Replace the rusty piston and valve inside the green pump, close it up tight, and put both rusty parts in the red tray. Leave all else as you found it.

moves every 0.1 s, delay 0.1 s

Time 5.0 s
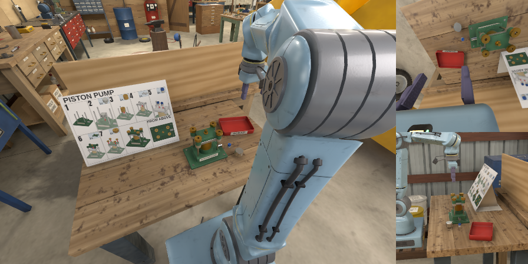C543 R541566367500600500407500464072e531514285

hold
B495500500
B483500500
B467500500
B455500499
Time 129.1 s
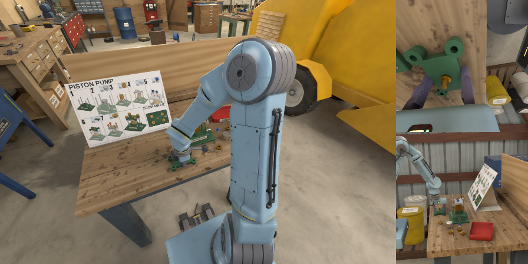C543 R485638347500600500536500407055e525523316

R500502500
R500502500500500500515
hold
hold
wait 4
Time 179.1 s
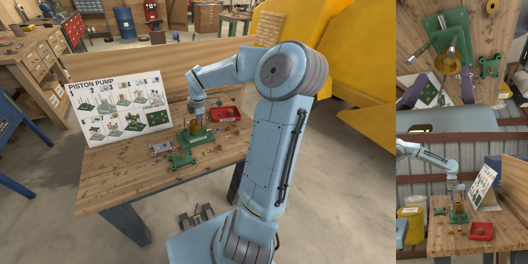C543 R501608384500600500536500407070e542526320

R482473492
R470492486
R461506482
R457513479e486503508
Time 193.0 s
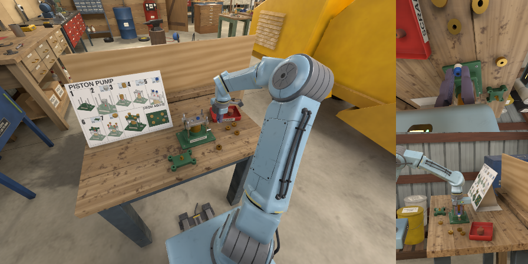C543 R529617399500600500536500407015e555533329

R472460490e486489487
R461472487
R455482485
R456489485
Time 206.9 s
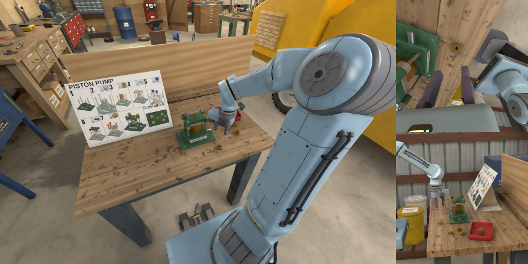C543 R529610368500600500581500441038e551520302

R500533500500500500500
R499521500
R500512500
R500506500
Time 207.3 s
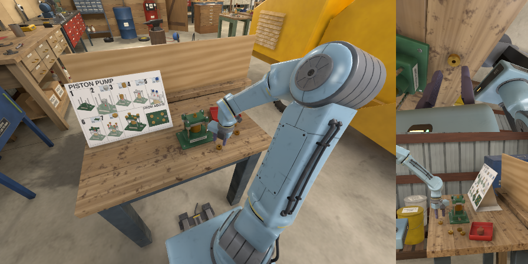C543 R530628368500600500582500442038e556524312

R500502500
hold
hold
R500504501
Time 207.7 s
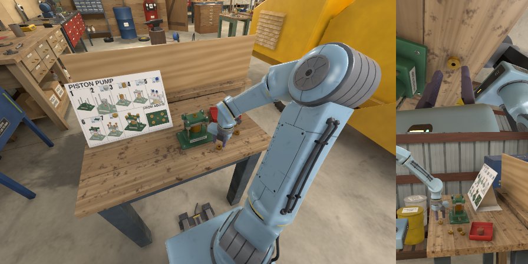C543 R530630368500600500582500442038e556525313

R500510501
R500516501
R500517501
R499513501
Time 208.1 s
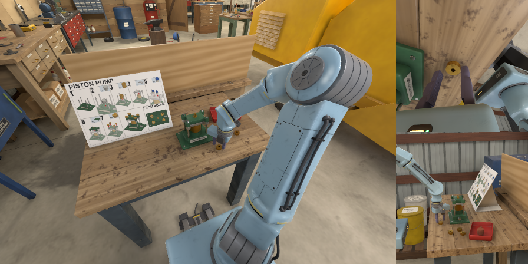C543 R530634368500600500582500442038e557527316

R499507501
R498503501
hold
hold
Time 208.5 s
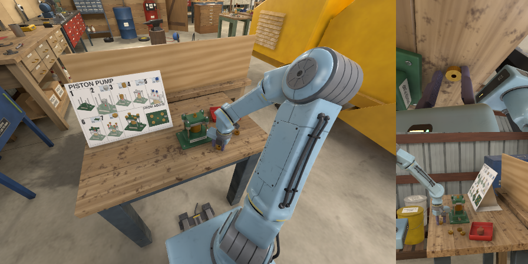C543 R529638369500600500582500442038e557528319

R501500500500500500480
hold
hold
hold
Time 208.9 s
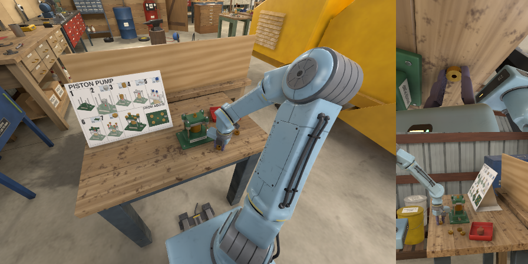C543 R529638369500600500582500442028e557528319

hold
hold
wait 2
R500493500
R500484500
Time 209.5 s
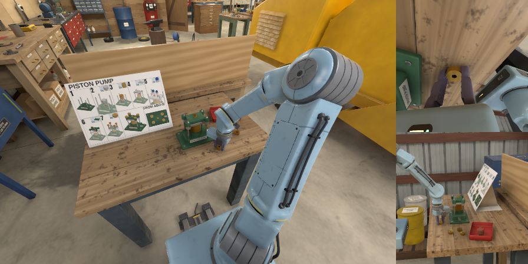C543 R529638369500600500582500442027e557528319

R499470500e499489479
R500459500
R500453500
R498451501500499500500
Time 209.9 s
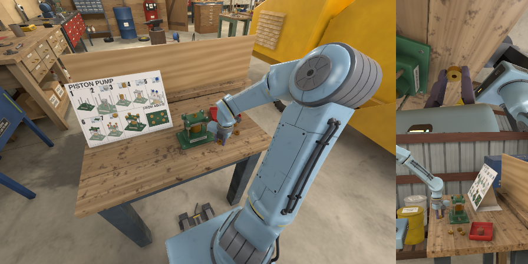C543 R529626369500600500582500442027e556524311

R495453506499495500500
R490455513499489500500
R482464523500481500500
R476472530500474500500
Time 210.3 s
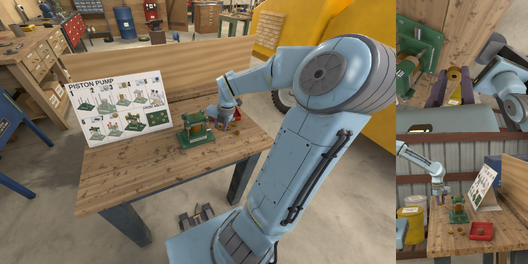C543 R527605372500600500586500449027e551519301

R475479533500473500500
R477483530500475500500
R482488522500481500500
R490494514500489500500
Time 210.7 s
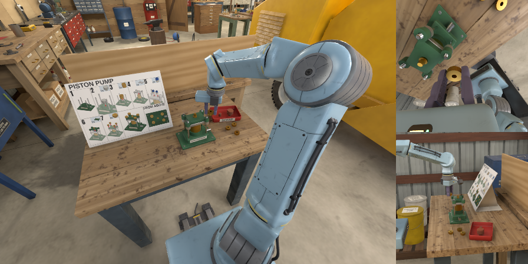C543 R517595385500600500599500486027e553525314

R495499507500495500500
R499503502
R500503500
R500503500
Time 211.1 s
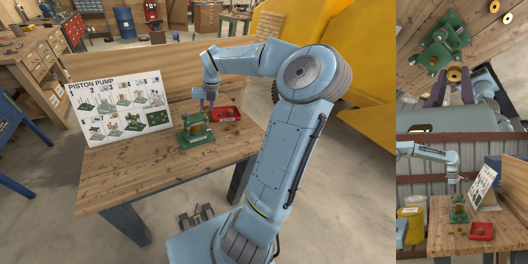C543 R514594389500600500600500496027e553527319

R500502500
hold
hold
hold
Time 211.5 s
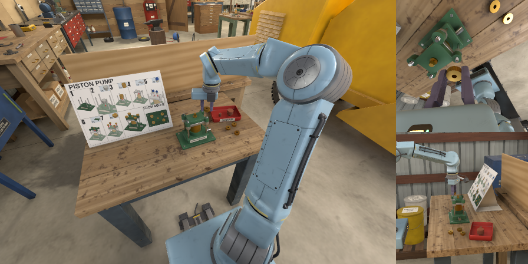C543 R514595389500600500600500496027e553527319

hold
R501506500
R501512500
R501514500e506504505
R501512499
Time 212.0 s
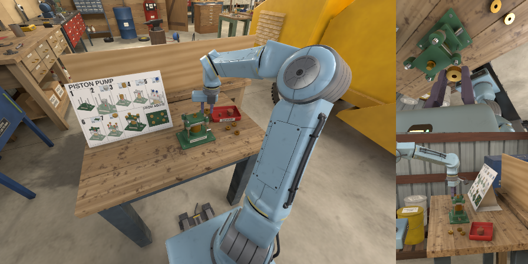C543 R514598389500600500600500496027e554528320

R501510500
R500508500
R500507500
R500506500
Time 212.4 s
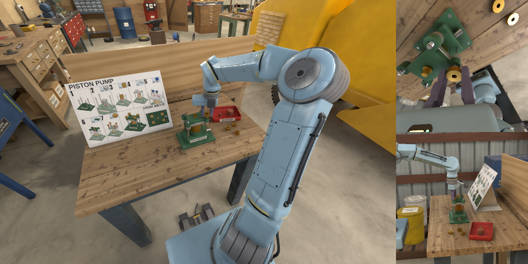C543 R515602389500600500600500496027e555529321

R500504500
hold
hold
R500502498500518500500
R499502495500536500500
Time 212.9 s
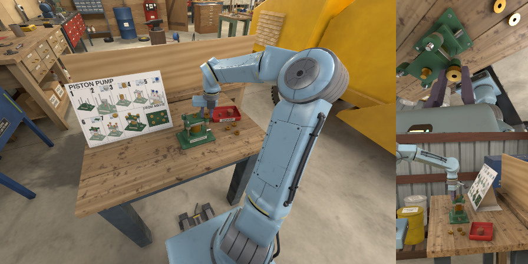C543 R515603389500600500600500496027e556529322

R498502495500547500500
R497502495500550500500
R496502495501552500500
R495502496500553500500e486494493
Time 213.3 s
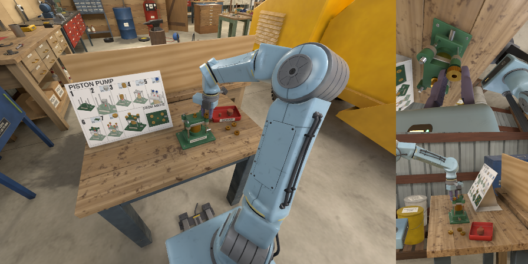C543 R514603387500600500578500438027e550526319

R494502497500552500500e488496496
R494502498500553500500
R493502500500554500500
R493502501500553500500
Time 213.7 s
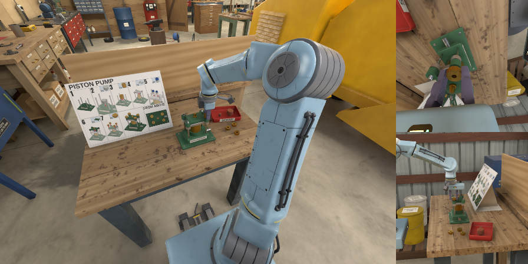C543 R512603386500600500511500401027e544524316

R494502502501553500500
R494502503501553500500
R495501505500552501500
R496501506500552501500
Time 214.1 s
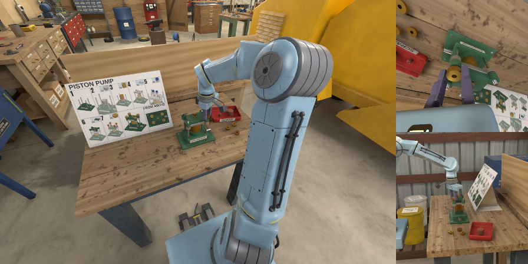C543 R509603386500600500436500423027e538523315

R497501506501553500500
R498501507501552500500e494502503
R499501507501553501500
R501501507500554501500
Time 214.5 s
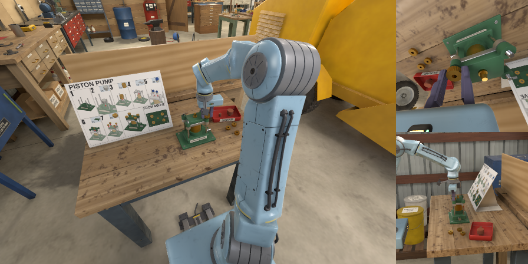C543 R508603388500600500401500489027e534523316

R502501507500554501500
R503501506501554501500
R505501506501556500500
R506501505500556501500
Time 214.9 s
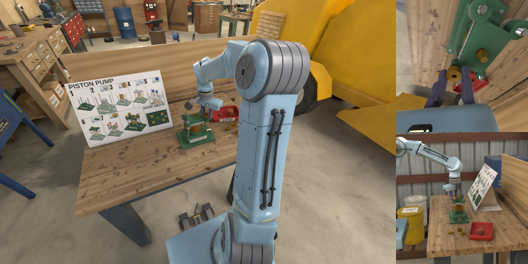C543 R508603391500600500424500565027e530523317

R506501503500556501500
R507501502501555500500
R507501500501555500500
R507501499501555500500e497498497
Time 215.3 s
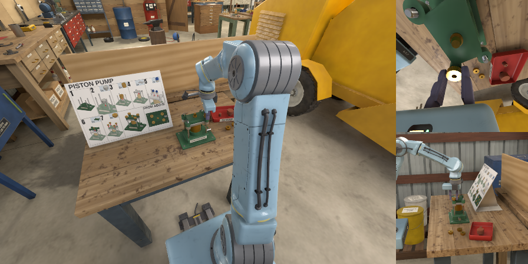C543 R511603392500600500496500600027e527523317

R506501498500554500500
R506501496500555500500
R505501495501554500500
R504501495501553500500
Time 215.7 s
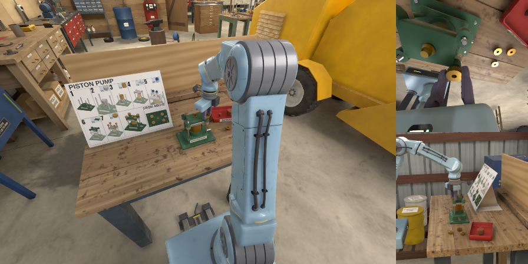C543 R513604392500600499563500577027e525523316

R502501494500550500500
R501501495500544500500
R501501496500527500500
R500501498500510500500
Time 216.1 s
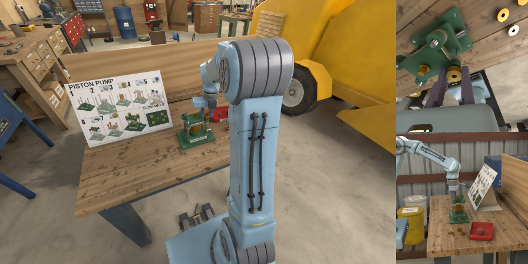C543 R514604389500600500600500505027e522522313

hold
hold
R500501500500500500510
hold
